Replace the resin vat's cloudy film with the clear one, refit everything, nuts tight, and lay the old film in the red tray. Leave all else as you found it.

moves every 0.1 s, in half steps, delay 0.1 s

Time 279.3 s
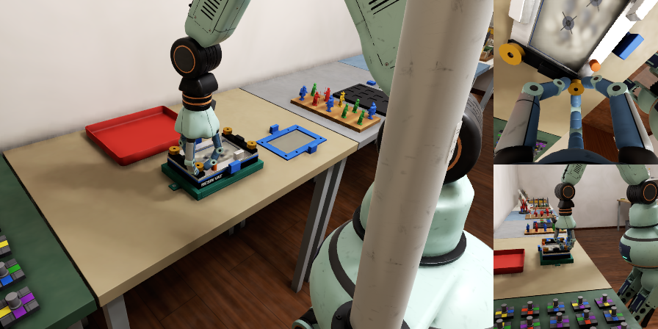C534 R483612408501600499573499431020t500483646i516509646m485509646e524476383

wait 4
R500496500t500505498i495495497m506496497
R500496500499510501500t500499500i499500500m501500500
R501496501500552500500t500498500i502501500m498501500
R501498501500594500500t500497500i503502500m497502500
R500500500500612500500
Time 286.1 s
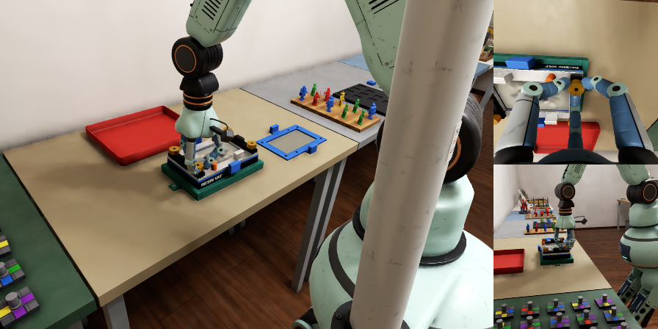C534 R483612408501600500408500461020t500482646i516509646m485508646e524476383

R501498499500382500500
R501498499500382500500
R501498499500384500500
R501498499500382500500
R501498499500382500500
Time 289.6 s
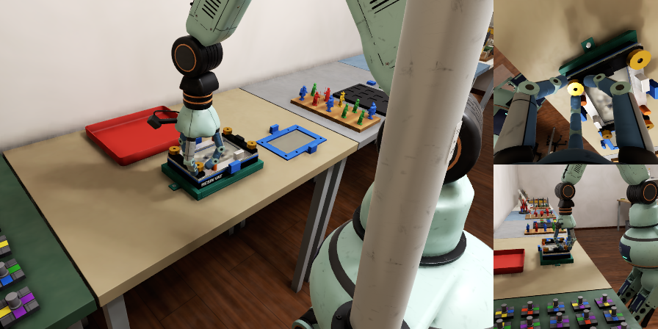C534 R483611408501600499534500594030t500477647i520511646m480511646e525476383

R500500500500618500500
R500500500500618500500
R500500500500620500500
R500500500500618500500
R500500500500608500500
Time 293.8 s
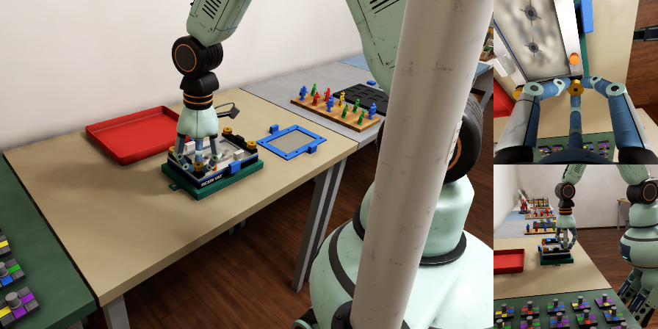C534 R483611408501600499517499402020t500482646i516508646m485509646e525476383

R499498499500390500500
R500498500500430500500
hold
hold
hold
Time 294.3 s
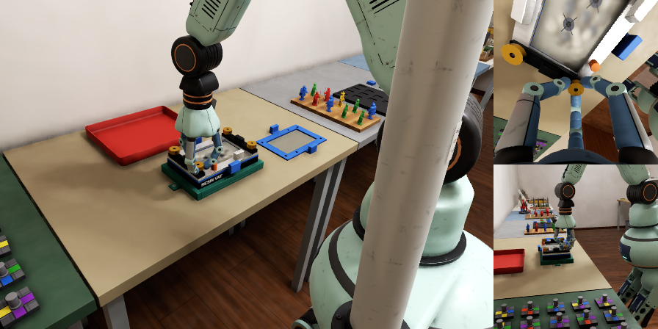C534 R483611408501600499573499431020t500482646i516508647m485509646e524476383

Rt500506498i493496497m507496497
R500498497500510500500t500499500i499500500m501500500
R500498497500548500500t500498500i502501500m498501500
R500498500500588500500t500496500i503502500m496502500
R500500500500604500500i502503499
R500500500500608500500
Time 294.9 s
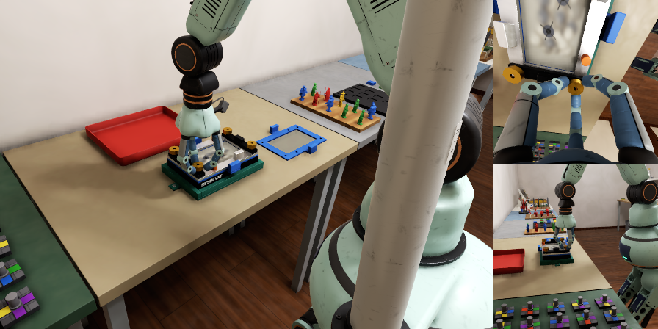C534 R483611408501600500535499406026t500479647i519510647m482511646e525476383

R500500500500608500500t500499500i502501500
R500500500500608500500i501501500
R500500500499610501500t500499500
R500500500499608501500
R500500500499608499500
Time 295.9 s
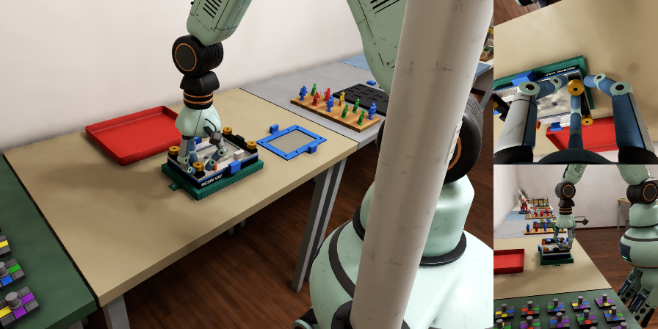C534 R483611408500600499401500513030t500477647i520511647m480511647e525476383

R500500500500610500500
R500500500500608500500
R500500500500606500500
R500500500500608500500
R500500500500608500500
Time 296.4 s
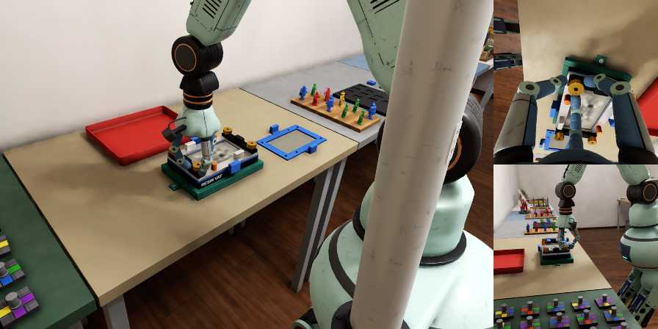C534 R483611408501600500461500592030t500477647i520511647m480511647e525476382

R500500500499602501500
R500500500499562501500
R500500500500520500500
hold
hold
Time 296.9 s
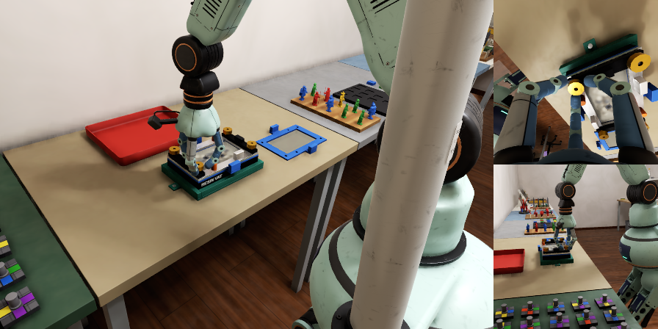C534 R483611408500600500519500598030t500477647i520511647m480511647e525476383

R500500500500498500500t500506500i496498500m504498500
R500502500500496500500
Rt500506500i496498500m504498500
R500500500500498500500t500506500i498499500m504497500
R501500501500496500500t500504498i495497498m505497498
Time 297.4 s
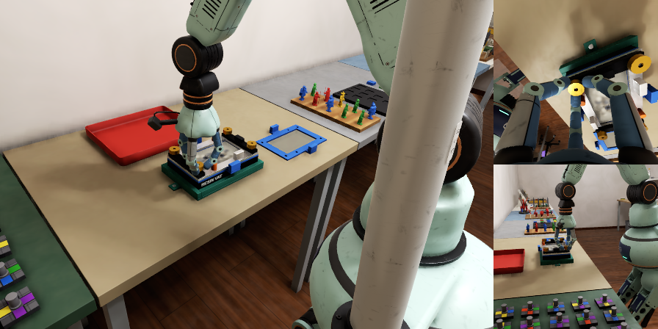C534 R483611408501600500517500599023t500482647i517510647m483510647e525476383

R501500501500488500500t500508496i490494495m510494495
R499502501500452500500t500511494i486492492m514492492
R500500500500412500500
R500500500500396500500i488493494
R500500500500390500500
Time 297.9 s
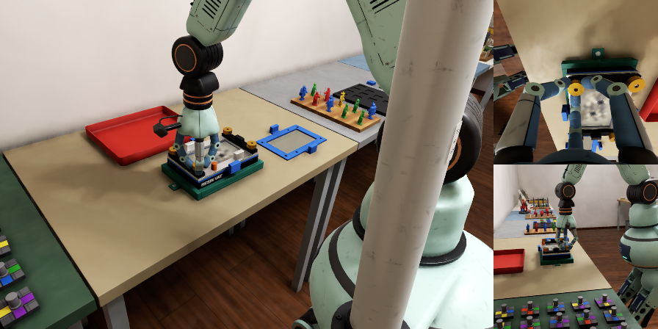C534 R483611408501600499470501596020t500483647i516509646m484508647e525476383

R500498500500390500500m514494493
R499498501500390500500
R499500501500392500500
R500500500501390501500
R500498500501392501500
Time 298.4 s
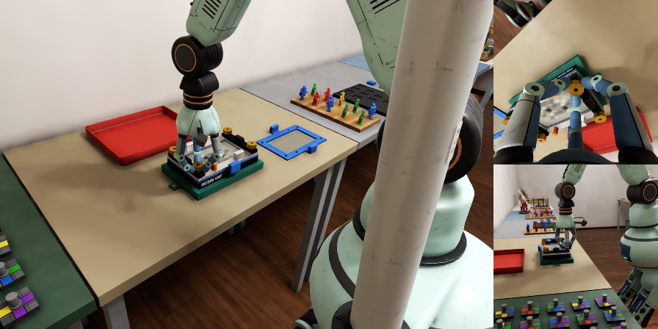C534 R483611408501600499403501522020t500483647i516509646m484509646e525476383

R499498501500392500500
R499500501500390500500
R500500500500390500500
R499498499500392500500
R499498499500392500500
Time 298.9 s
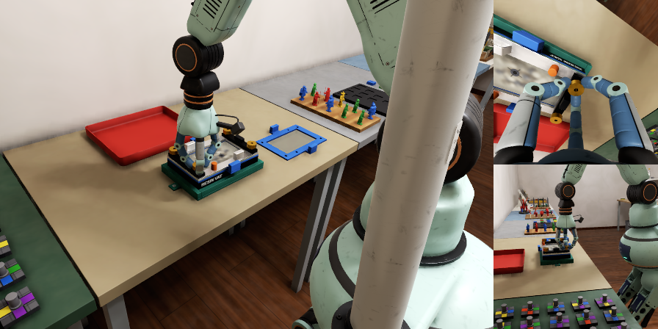C534 R483611408500600499432500427020t500483647i516509646m485509646e525476383

R500500500500392500500
R500500500500396500500
R500496500500436500500
R500490500500478500500
hold
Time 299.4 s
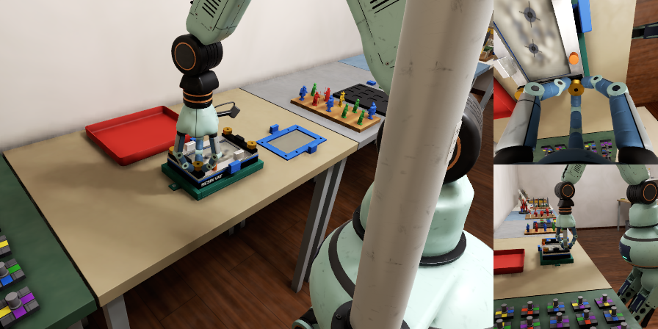C534 R483610408501600499505499400020t500483647i516509646m485509646e525475382

Rm513492493
hold
hold
hold
R493488493500506500500
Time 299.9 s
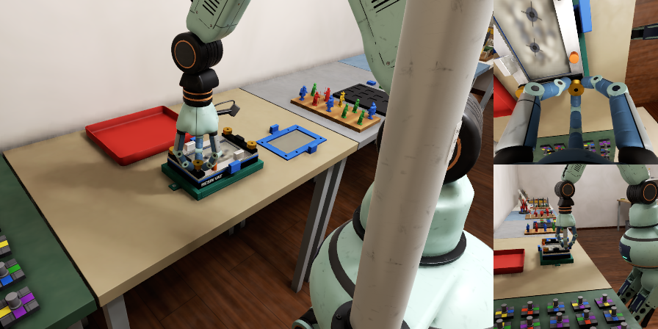C534 R483610408501600499504499400020t500483647i516509646m484509646e525475382

R483478483500516500500
R465480464500538500500
R449490449500562500500
R437496438500576500500
R430498431500584500500
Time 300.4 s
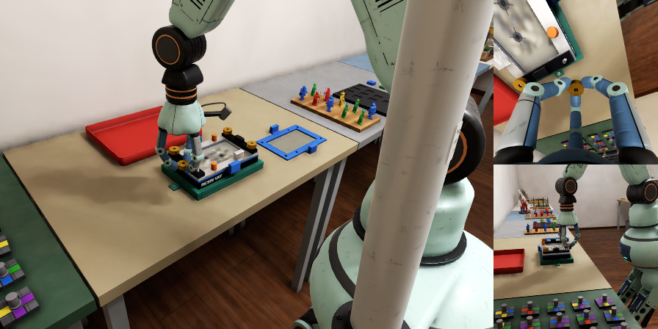C534 R474606399501600500469500405020t500483647i516509646m485509646e524474378

R428500428500586500500
R428500428499586501500
R428500431500586503500
R429504429499588501500
R432518432499586501500
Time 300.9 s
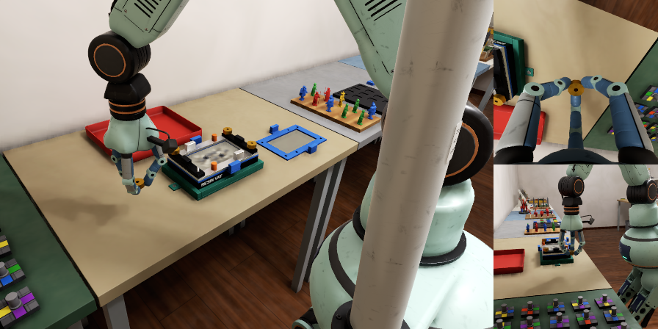C534 R454606380501600501410501457020t500483647i516509646m485509646e514479371

R438536440499586501500
R456558456500582503500
R475572474500574503500
R491568490499554501500i487495494m513492492
R497552497499532501500
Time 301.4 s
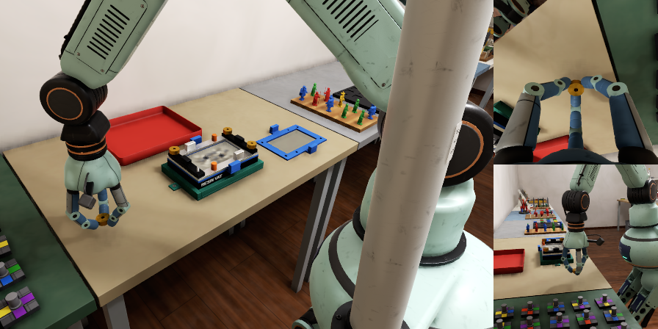C534 R442620367501600501404501529020t500483647i516509646m485509646e500490365

R500536500500514500500
R501526501500504500500
R500514500
hold
Ri489493494
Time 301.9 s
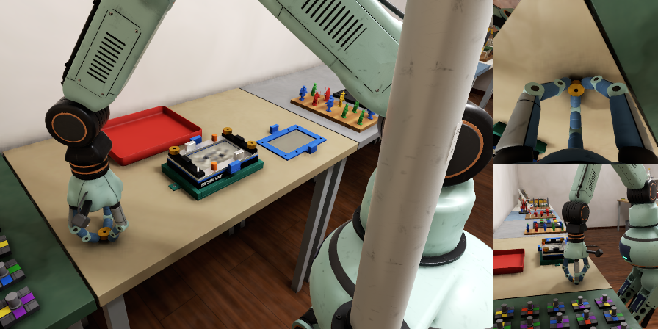C534 R442627367501600500408501539020t500483646i515510646m484509646e495496365

hold
Rt500508497i491495496m511494495
R500500500t500503499i497499499m504498499
Rt500499500i501501500m499500500
Rt500497500i503502500m497501500
Rt500495500i504503500m496502500
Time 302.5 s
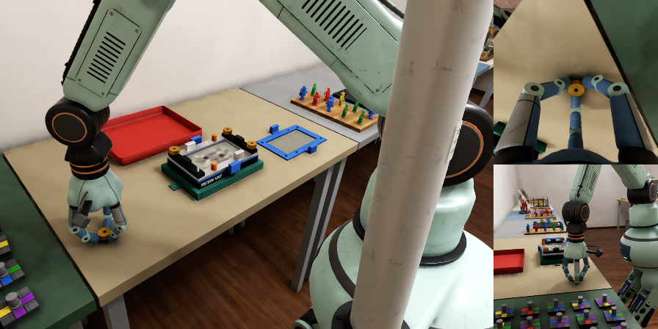C534 R442627367501600500408500538023t500482647i517510646m483510647e496496365

Rt500490500i507504500m493504500
Rt500490500i505502500m495503500
Rt500492500m497502500
Rt500495500
R500498500t500501500
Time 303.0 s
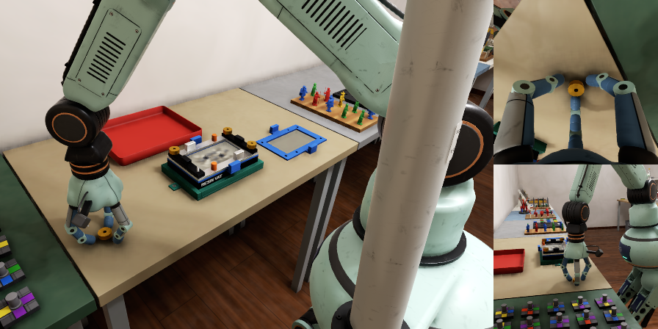C534 R442627367501600500408500538040t500470646i523514646m477513646e496496365

Rt500504499i497498499m504498499
Rt500508498i491495497m510495497
Rt500511496i487492494m514492494
Rt500499501i503502501m496502501
Ri508505503m491505503
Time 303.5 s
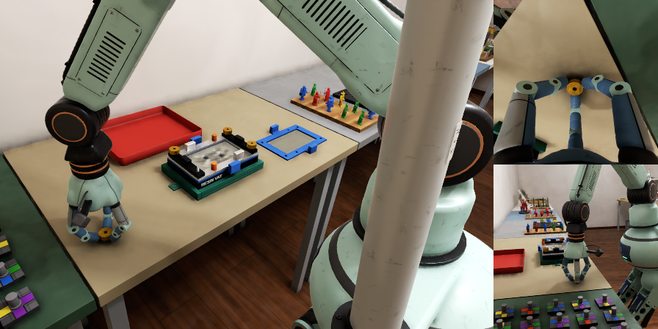C534 R442627367501600500408500538022t500478644i516509643m485508644e496495365

Rt500494503i509506504m490506504
Rt500498501i504502501m496503501
Ri501500500m500501500
Ri499499500
R501498501t500503500i496498500m504498500
R501486501t500504498i496498498m505497498
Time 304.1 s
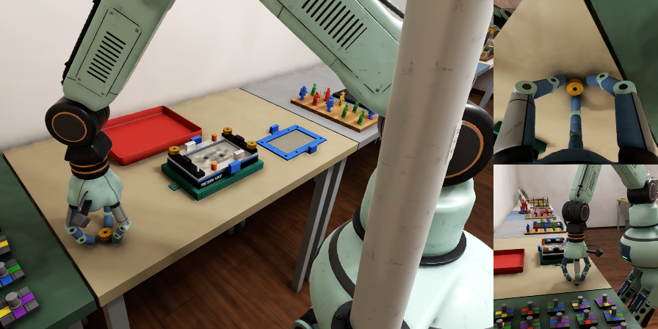C534 R442627367501600500408500538039t500473647i524513647m476514647e496495365

R500472500500504500500t500502500i498499500m502499500
R500458500500516500500t500504499i495497498m505497498
R502446506500532500500t500499501i501501501m499500501
R514434522500554500500t500499501i501500501m499500501
R527432543500572500500m498501501
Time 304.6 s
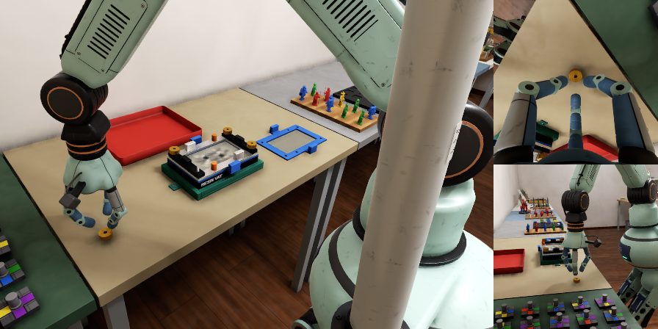C534 R443616369501600501416500555030t500477646i520511646m480511646e500490365

R539450565500582500500
R550474581500586500500
R556492587500584500500
R557498591500586500500
R557500588500584500500
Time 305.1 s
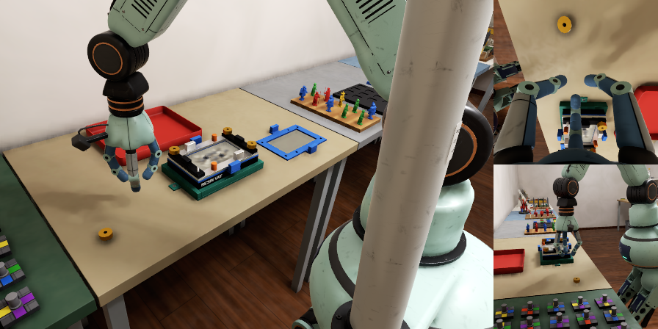C534 R455607389500600500481500598033t500476647i521512647m479512647e512480373

R556500587500584500500
R556500587500584500500
R556500590501584499500
R557500591500586497500
R556500587500584500500
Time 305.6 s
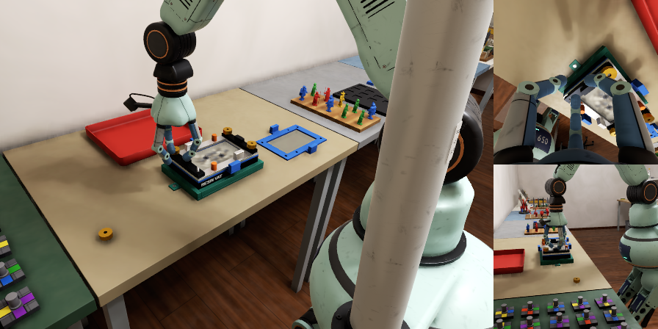C534 R471607414500600500559500581033t500476647i521512647m479512647e520479383

R557500588501584499500
R558500590501586499500
R556502590501586499500
R556500590501584499500
R554500585500580500500
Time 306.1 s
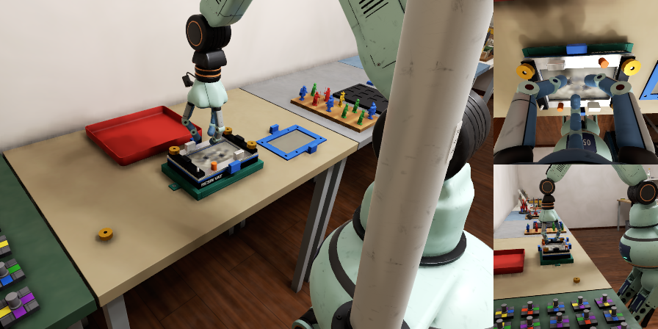C534 R487607438501600499599500512033t500476647i521512647m479512647e527480393

R552500580500578500500
R541500565501564499500
R530500546501544499500
R514500525501522499500
hold
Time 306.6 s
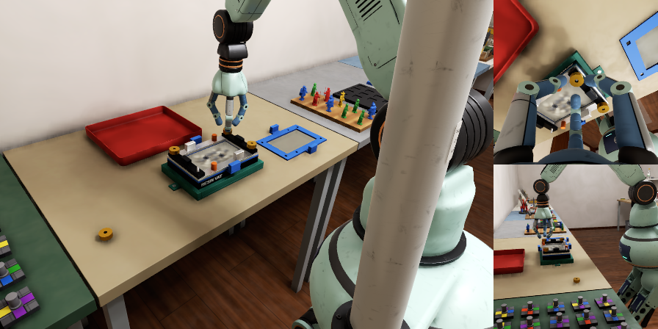C534 R498607456500600499590499455033t500476647i521512647m479512647e532483402

hold
R499500499500500500500
hold
R500500500
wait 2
R499510499500530500500t500501500i499500500m501500500
R499520499500558500500
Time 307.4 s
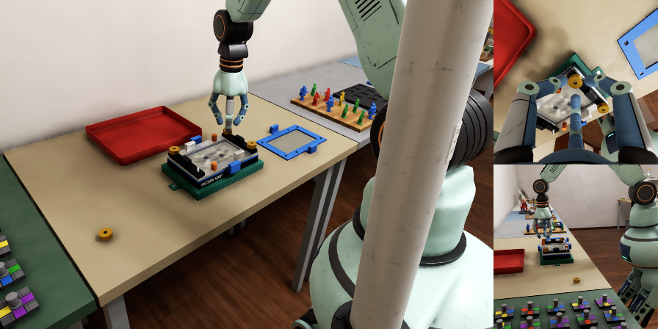C534 R498607456501600499589499454033t500476647i521512647m479512647e532484403

R499526499500542500500
R499522499500514500500i499500500
R500514500
hold
hold
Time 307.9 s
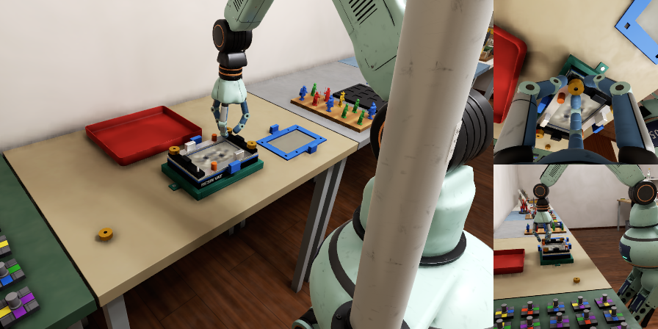C534 R498612456501600499573499431031t500477647i520512647m480512647e530486405

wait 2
Rt500506500i495497500m505497500
R500500500500498500500
R500500500500496500500t500506500i495497500m505497500
R500500500500496500500t500501500m505497500
Rt500506497i494496497m506496497
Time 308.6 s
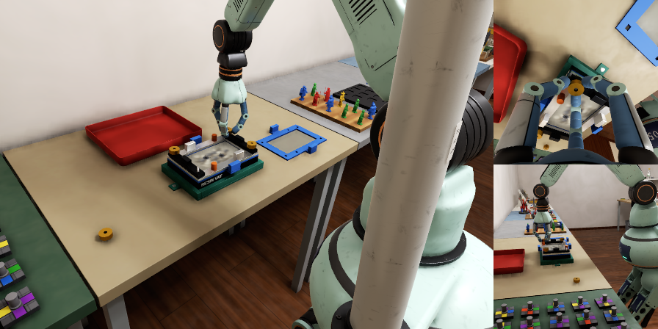C534 R498612456501600499574499433022t500481648i516510647m483510647e530486405

R500500500500490500500t500511495i488493493m512493493
R500500500500448500500t500511495i488493493
R500500500500406500500
R500500500500388500500t500510495i488492493m514495493
R501500499500382500500t500509496i490491494m515499494
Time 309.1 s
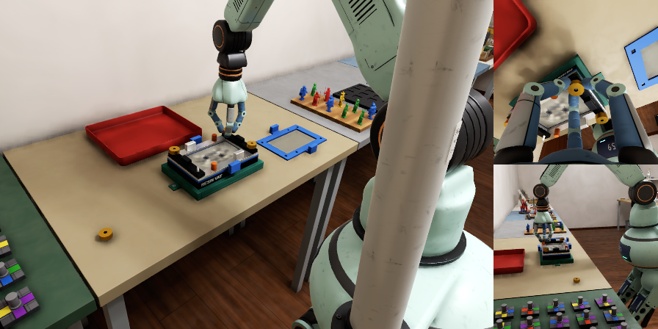C534 R498612456501600499597499475020t500483647i515510647m482504646e530486405

R501498499500382500500t500510496i488489493m519502493
R503498500500384500500t500510495i486487491m521506492
R501498501501384501500t500512494i484486489m521503491
R500498503500384500500i486485490m521503492
R500498503500382500500i488480490m520504492
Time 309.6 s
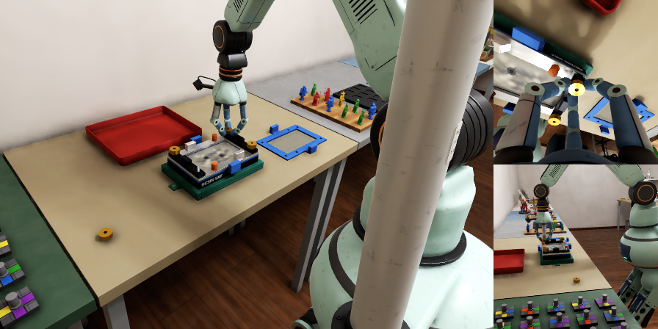C534 R498612455501600500565500576019t500484646i513515647m484503645e530486405

R499498501499382501500i490476490m519504492
R496498501499382501500
R494498500500382500500i491476490m515500493
R494498500500384500500m513499494
R495500497500384500500
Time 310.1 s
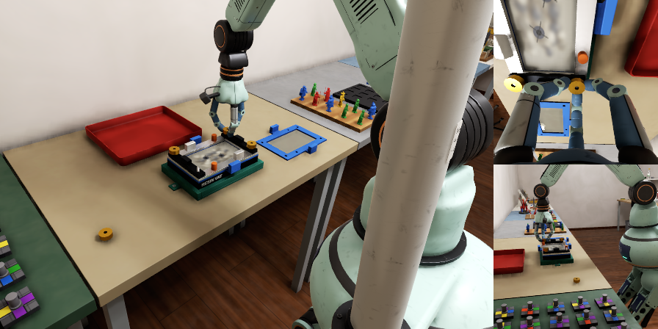C534 R499612456501600500460501592018t500482647i513514646m489509645e530486405

R496500496500384500500
R498500494500384500500t500514493m511496495
R500500494499382499500m509494495
R500500494499384499500
R500500494499384499500
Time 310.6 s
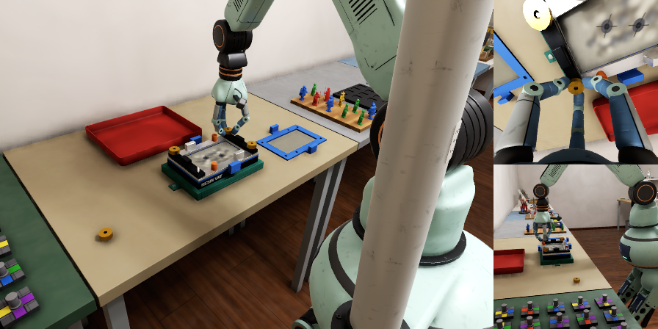C534 R498612456501600500400501505019t500482647i516510647m491511645e530486405

R502498496500384500500m508493495
R504500496500384500500
R504500496499382499500m507493495
R504498499499382499500
R504500499500382500500i487482489m507492496
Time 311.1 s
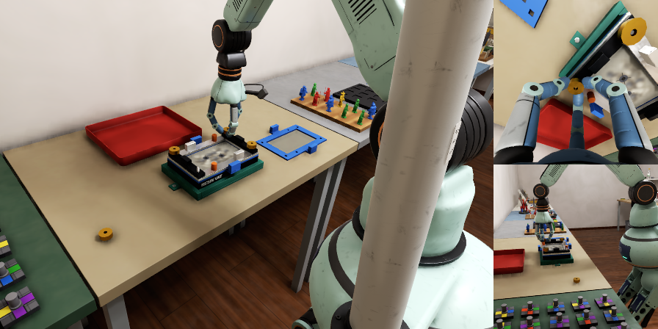C534 R497612456501600499452500412019t500482647i516510647m490511645e530486405

R506500500500386500500
R504498502500390500500
R503500503500432500500m506492496
R503500503500476500500
hold
